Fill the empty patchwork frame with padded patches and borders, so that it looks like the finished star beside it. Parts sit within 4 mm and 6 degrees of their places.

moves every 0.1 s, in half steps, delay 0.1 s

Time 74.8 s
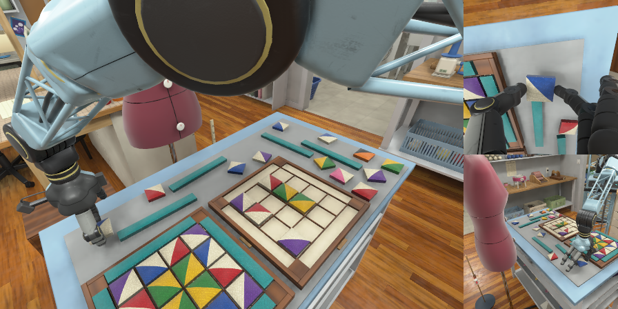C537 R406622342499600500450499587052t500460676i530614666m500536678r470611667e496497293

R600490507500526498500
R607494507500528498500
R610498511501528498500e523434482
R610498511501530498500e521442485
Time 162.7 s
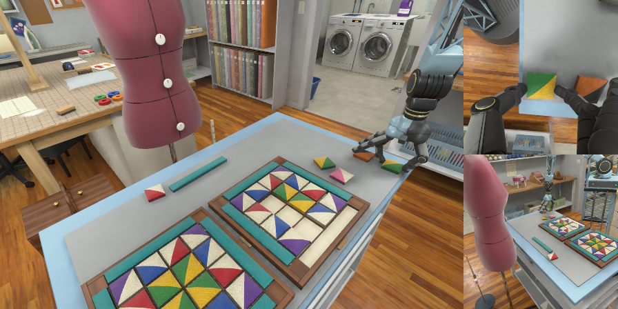C537 R634633406501600500430501572051t500462677i530625657m500537679r470625657e626451380

Ri500494505m500495498r500493506
R500488500i500493506r500493506
R498474500i500493506r500494505
R493464498i500493505r500494504
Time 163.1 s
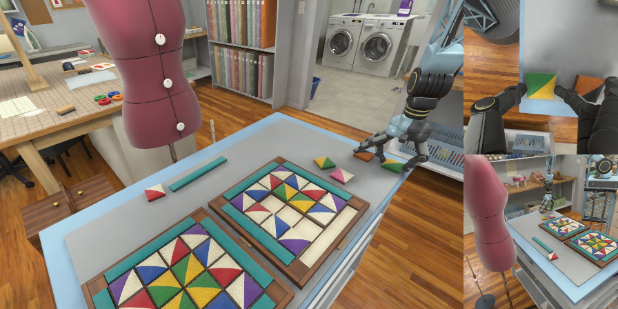C537 R634631407501600500430500572052t500461676i530619662m500536678r470619662e626451379

R482460492500500502500
R461462485500502502500i500497502r500496503
R441468477502502501500i500498501r500497502
R419476470503502503500
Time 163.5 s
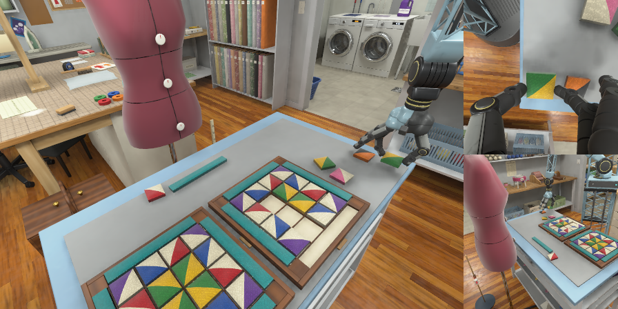C537 R629624404500600501431499572052t500461676i530612666m500536678r470613666e623444375

R408480467503502503500
R405488463503500503500
R401494464503500503500
R403498464503500503500
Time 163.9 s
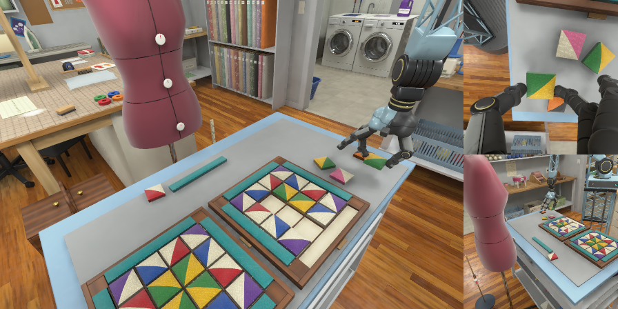C537 R609620397497600503431496573052t500461676i530611667m500536678r470611668e613438370

R403500464503502503500
R402500462503502505500
R403500464
R405500463503500503500
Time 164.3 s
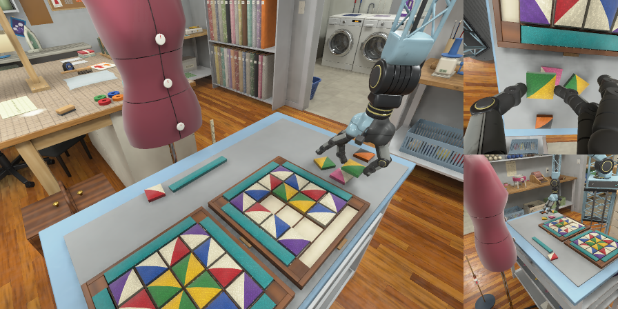C537 R588620390495600506433492573052t500461676i530611667m500536678r470611668e601437368

R401500464503500505500
R401498464503502505500
R403498464503502503500
R402500462503500503500
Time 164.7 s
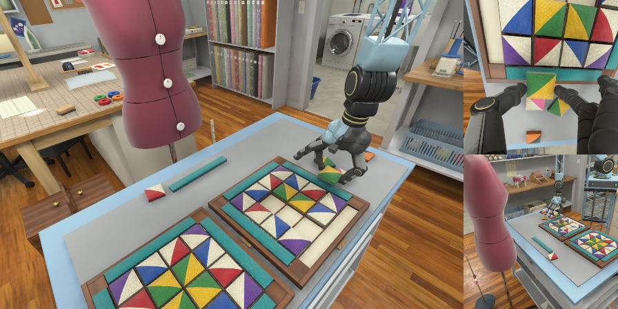C537 R567620383492599508433489574052t500461676i530611667m500536678r470611668e587437364

R402500462503500503500
R405500465503502505500e436504472
R403500464503502505500e437504468
R405500465505500503500e436506464
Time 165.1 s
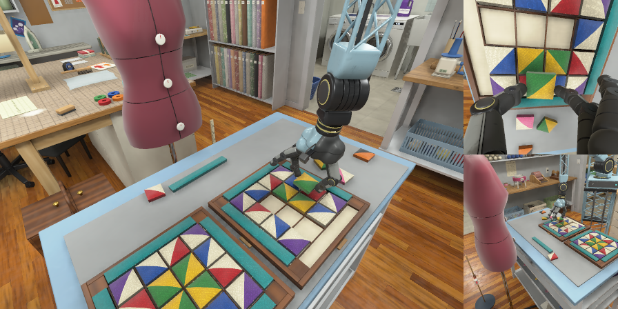C537 R547620375490599511435485574052t500461676i530611667m500536678r470611668e572437358

R410500466505500503500
R421504470503500503500
R436510474503500503500
R457512484
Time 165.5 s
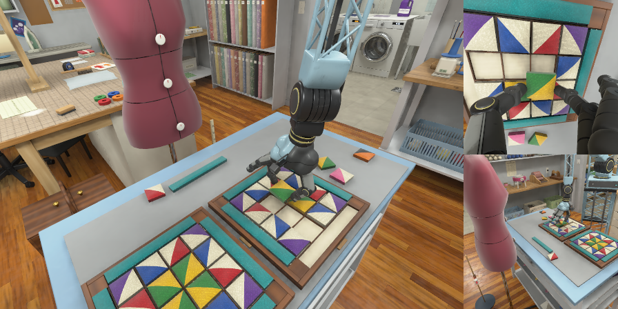C537 R528621369488598513435482574052t500461676i530611667m500536678r470611668e558439350

R475510490
R489506496500500502500
R496504499
hold
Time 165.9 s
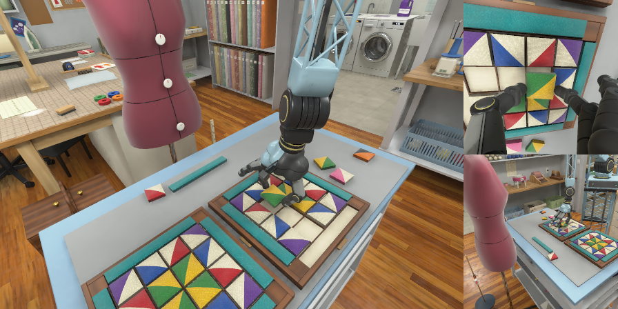C537 R523623367488598514435481574052t500461676i530611667m500536678r470611668e553441348

R500500500
hold
hold
R500500500500502500500
hold
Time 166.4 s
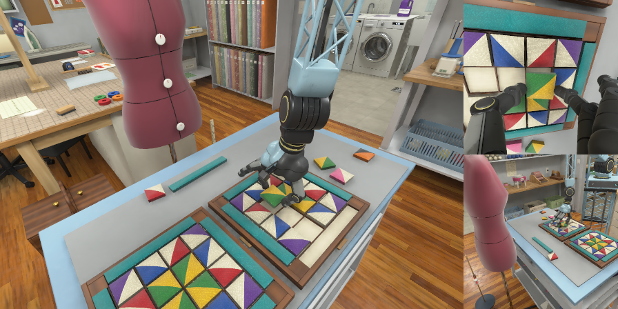C537 R523623367487598514435481574052t500461676i530611667m500536678r470611668e553441349

hold
hold
R500508500500500498500
R498516500498500499500
R498522500498500499500
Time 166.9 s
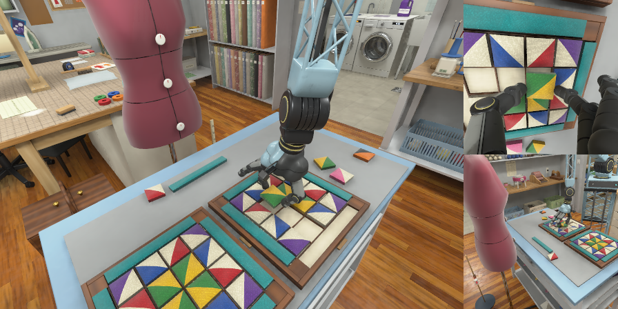C537 R523623367488598514436481574052t500461676i530611667m500536678r470611668e552442348

R500522500
R501516498
R500510498
R500504502
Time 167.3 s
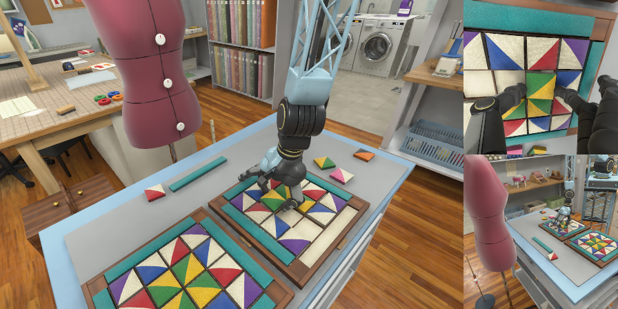C537 R523628367489598513436483575052t500461676i530611667m500536678r470611668e551446351

R500502502
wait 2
R500500500m500497500
R500502500t500501500m500499500
Rt500499500m500501500
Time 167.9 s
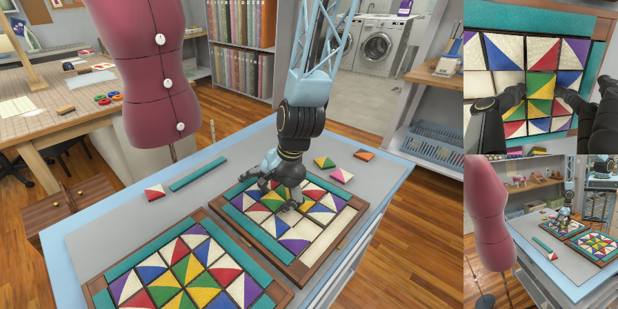C537 R523628367488598513436483575052t500461676i530611667m500536678r470611668e551447352

hold
R500500500t500498500m500501500
R500496500m500501500
R500486500t500495500m500503500
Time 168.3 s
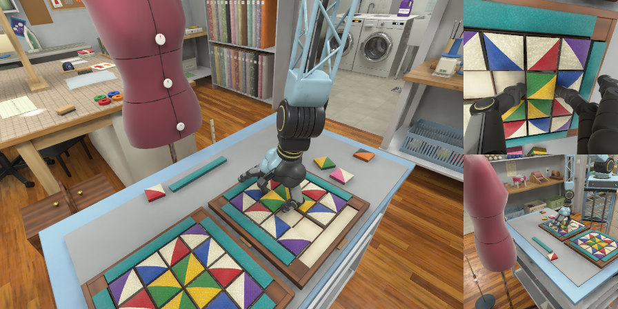C537 R523628367489598513436483575055t500460676i530611667m500538678r470611668e551447352

R502474501t500493500i500504497m500507500r500505497
R505464505t500491500i500509494m500510500r500509494
R513462509498504499500t500489500i500510493m500511500r500510492
R527472526497510497500t500491500i500509493m500510500r500507494
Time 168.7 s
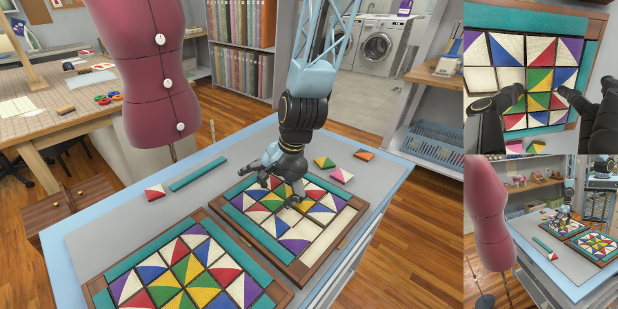C537 R524623368488598513436483575069t500453676i530617663m500545678r470618663e552442348

R543488543497514497500m500506500r500505496
R557498558495516497500i500503497r500505496
R570500568495518495500t500498500r500505496
R572500569495518495500i500501499r500502498
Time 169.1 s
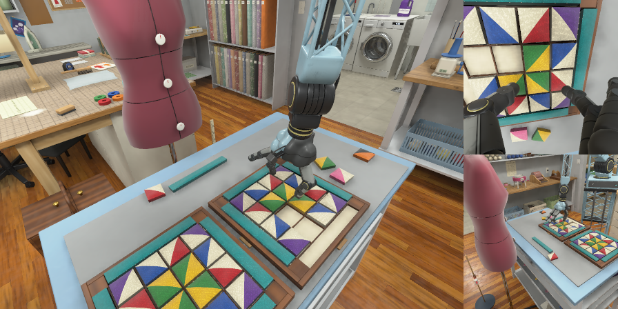C537 R534620377492599511444486582084t500446676i530623658m500553678r470623659e555439347

R570500568495518497500i500501499
R572502571495518497500
R572502571495518497500e507516521
R570508570495518495500e502522524
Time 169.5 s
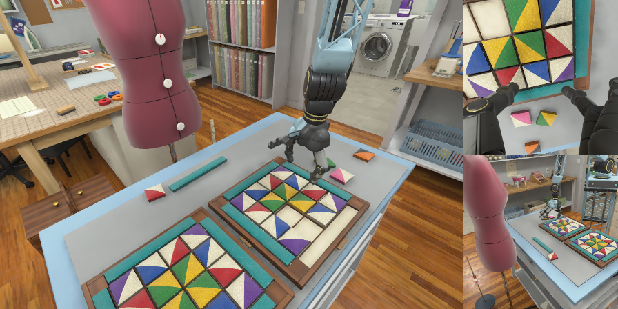C537 R550620392496600508455491589084t500445676i530624657m500553678r470624657e560440353

R570512568495520495500e507528531
R572516569493520498500e511532536
R567518566493518498500e511534538
R557520556495516497500e508534535
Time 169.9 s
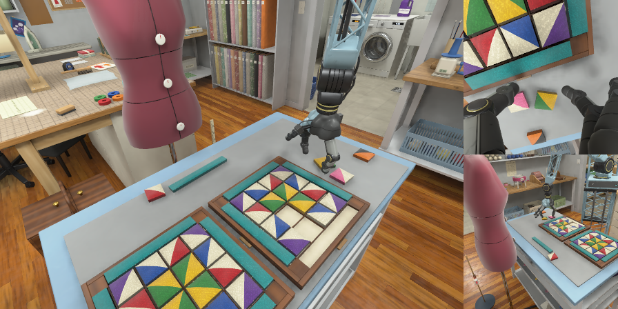C537 R565623406498600503468497595084t500445676i530624657m500553678r470624657e562446359

R546520545498514499500e505532530
R532516531498512499500e503524522
R519512518498508499500e502518516
R508508508e499510506
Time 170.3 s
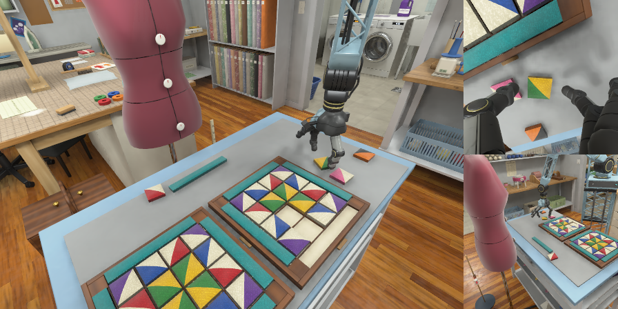C537 R574627415500600500478500597084t500445676i530624657m500553678r470624657e563453366

R503504503
hold
hold
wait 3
R499500496500502500500t500503500m500497500
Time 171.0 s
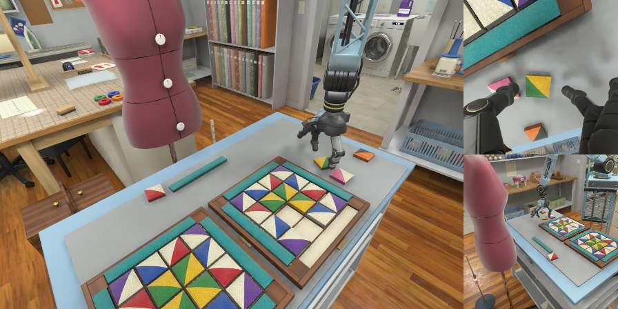C537 R574628416500600500478500598084t500445676i530624657m500553678r470624657e563454367

R501502494t500507500m500493500
R501516496t500510500m500490500
R501530498t500512500m500489500
R501528498t500512500m500488500
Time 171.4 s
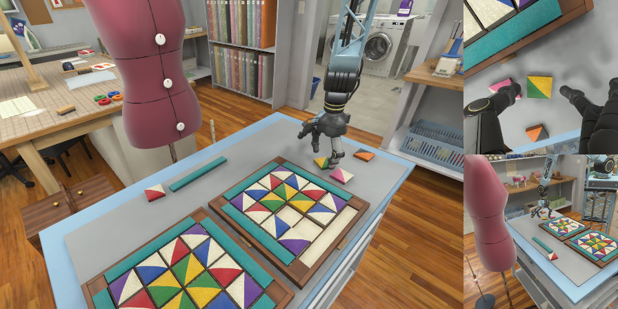C537 R574629415500600500479500598073t500450676i530624657m500547678r470624657e564455368

R499516496t500512500m500488500
R501506496t500512500m500488500
Rt500501500m500499500
Rt500501499i500496504m500496499r500496503
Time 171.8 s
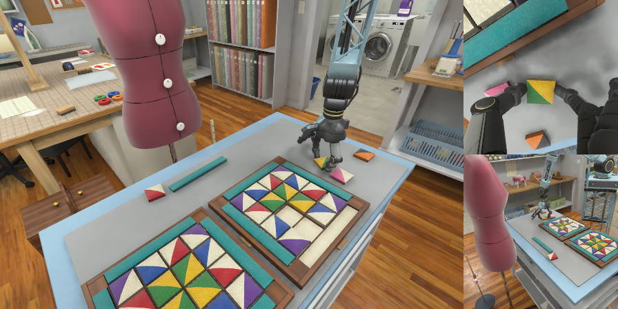C537 R575633414500600500479500598051t500462676i530624657m500537679r470624657e564457370

R500500500i500495505r500493506
R500490500t500504499i500493506m500493498r500492506
R500476498i500494505r500492506
R496464493502498501500m500494499r500493505
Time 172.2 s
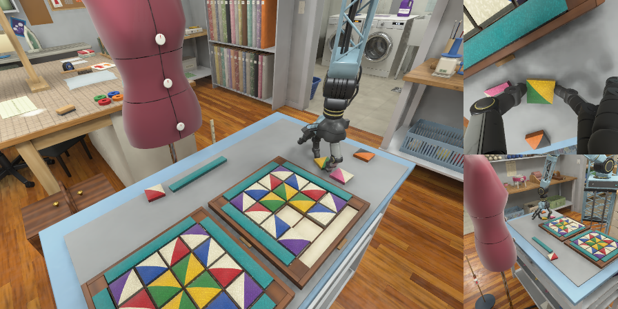C537 R575632414500600500479500598052t500461676i530620661m500536678r470618662e564457370

R490458484502496501500i500496503
R477462464504492501500
R460468446504486501500
R450474428504482501500
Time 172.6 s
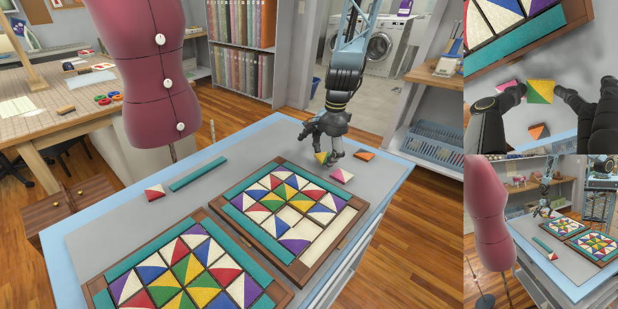C537 R572625411499600502476498597052t500461676i530615665m500536678r470612667e565449364

R443480417506482501500i500498501r500499501
R440488412507482502500
R437494410505482503500i500498501r500499501
R440498412505482503500i500498501
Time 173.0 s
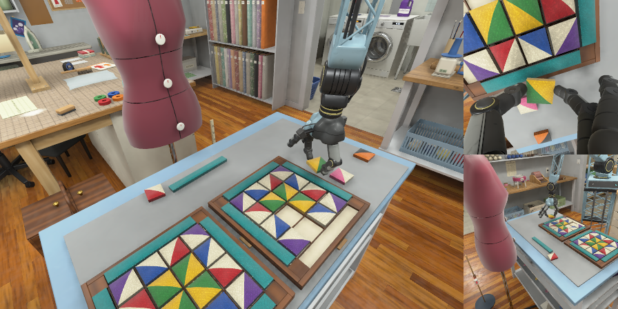C537 R560620394498600507464493593052t500461676i530612667m500536678r470611667e565440356

R440500412505480503500
R440500412505480503500
R440500413505482505500
R441500415505482505500e500500500
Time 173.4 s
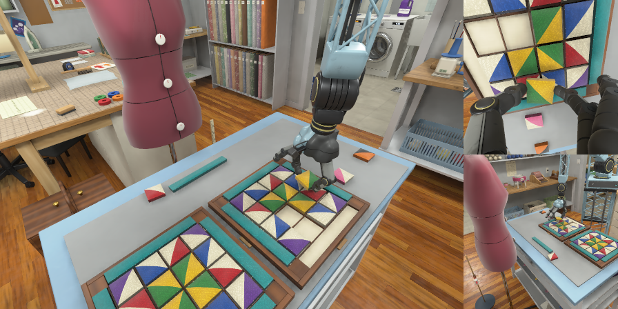C537 R547620375495599510451488586052t500461676i530610668m500536678r470611668e563437352

R444500419505482505500
R452504429503482505500
R461510441503484503500
R475512463501488504500
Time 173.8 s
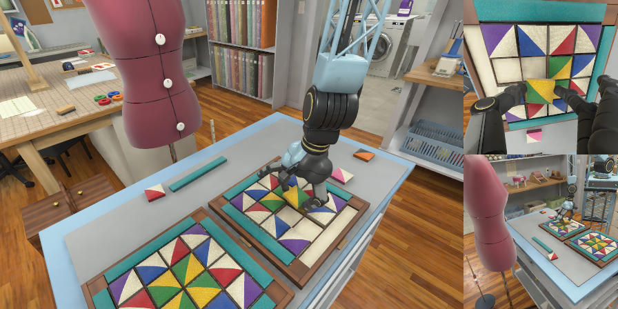C537 R535620359490599514440483578052t500461676i530610668m500536678r470611668e561438351

R484512477501492504500
R493508489
R497504495
hold
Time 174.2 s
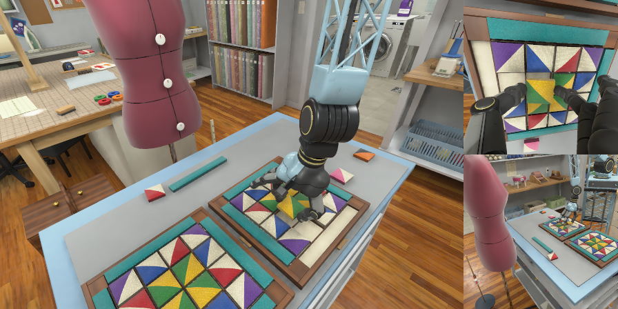C537 R531623353487598514436481574052t500461676i530610668m500536678r470611668e560441354

hold
hold
hold
hold
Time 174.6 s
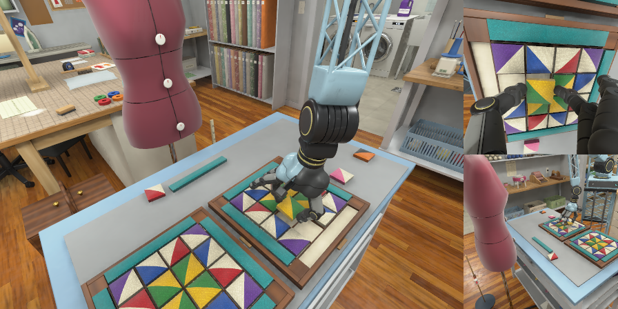C537 R531623353487598514436481574052t500461676i530610668m500536678r470611668e560441354

R500508500501500498500
R500518502501500496500
R500522500
R500520500500500498500
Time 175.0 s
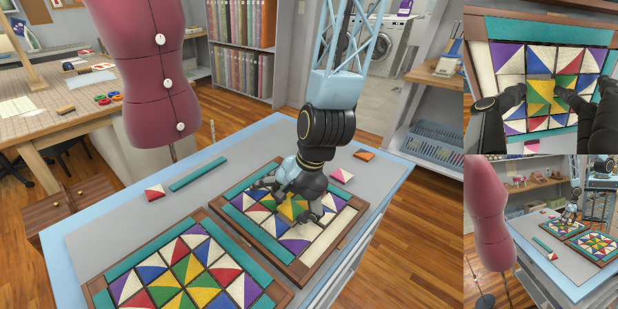C537 R531625353489598514436482574052t500461676i530610668m500536678r470611668e557443354

R502516501
R500512500
hold
hold
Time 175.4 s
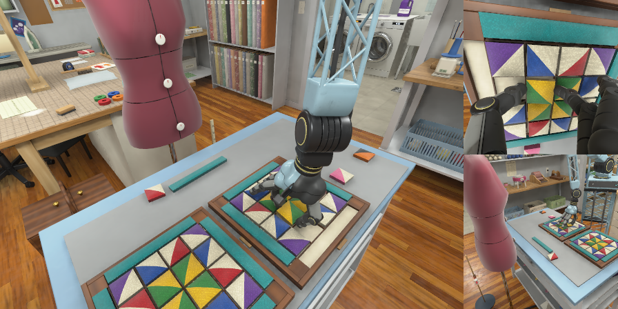C537 R531628353490598514436483574052t500461676i530610668m500536678r470611668e556446355

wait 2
R500502500t500502500m500497500
Rt500499500m500499500
Rm500501500
Rt500499500
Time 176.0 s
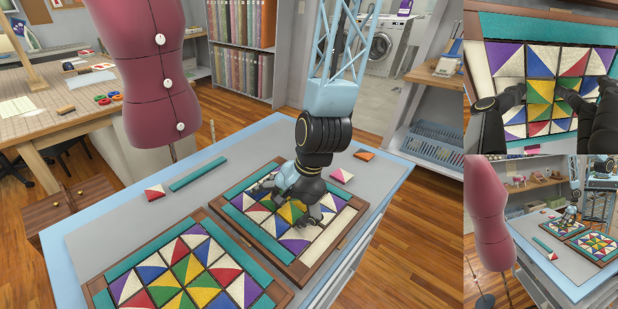C537 R531628353490598514436483574053t500461676i530610668m500537678r470611668e555447356

Rt500498500m500501500
R500496500m500501500
R500486500t500494500m500505500
R498474500t500495500
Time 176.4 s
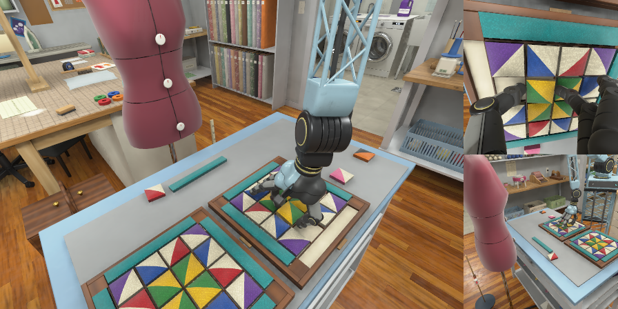C537 R531628353490598514436483574055t500459676i530610668m500538678r470611668e555446355

R492464502500496500500t500497500i500507495r500507495
R481462505500492500500i500510493r500510492
R458472514500482498500i500511492r500511492
R439486521497474497500i500508494r500508494
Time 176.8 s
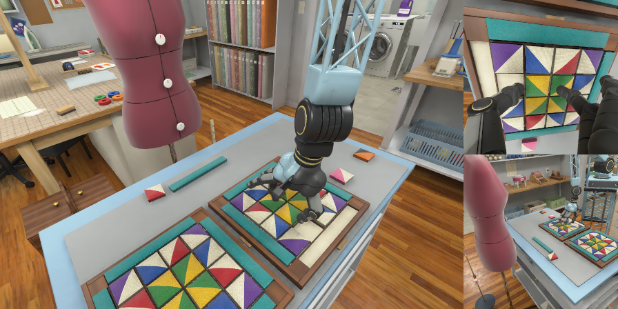C537 R529622353489598514433482573063t500455676i530616664m500542678r470616664e556440348

R424496524497472497500i500505496r500505496
R420500525497472497500r500502498
R416500528499470496500i500501499
R407500531499468496500r500501499
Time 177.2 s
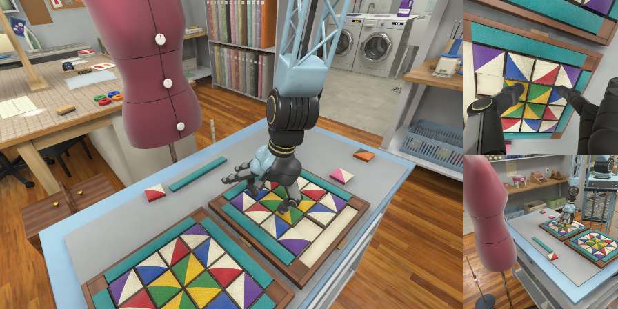C537 R514620358489599509420486558063t500455676i530624657m500542678r470624658e543439335

R399500532500466498500r500503497e437532449
R397500535497464497500e443538460
R397500535499464496500i500502498e450542471
R397500535499464496500r500504496e454544480
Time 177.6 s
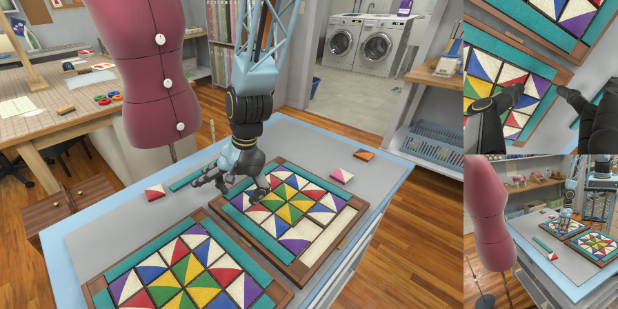C537 R494620365490599505408489537063t500455676i530623659m500542678r470622659e529446324

R397500533500464498500e458548489
R395500533500464498500e464550496
R397500533500466498500
R397502533501466498500
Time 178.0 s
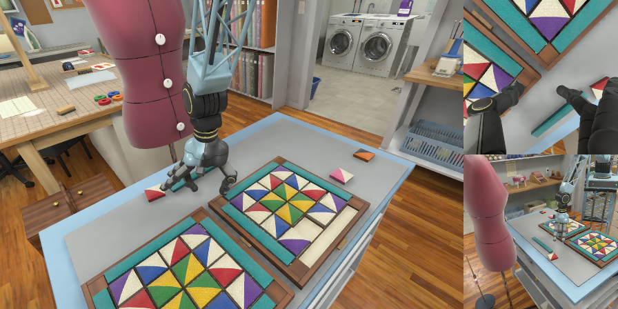C537 R472620372493600501401492511063t500455676i530623659m500542678r470622659e520456320

R397506535501464498500
R395510533501464496500
R397514535501464496500
R399518532501464498500
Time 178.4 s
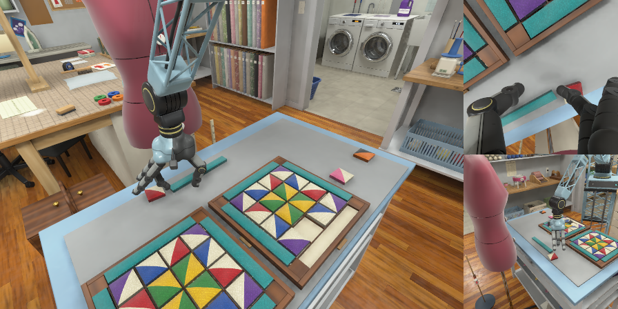C537 R450621380496600499401496484063t500455676i530623659m500542678r470622659e512471323

R408520530502466500500e476594520
R422520525502470500500e479592515
R441518518502474500500
R462514511502482500500
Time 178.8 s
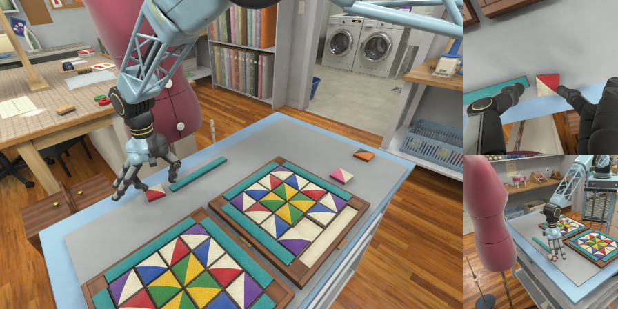C537 R431625386500600499408499460063t500455676i530623659m500542678r470622659e507492327

R479510507500488502500
R490506502500494502500
R497502503
R500502500
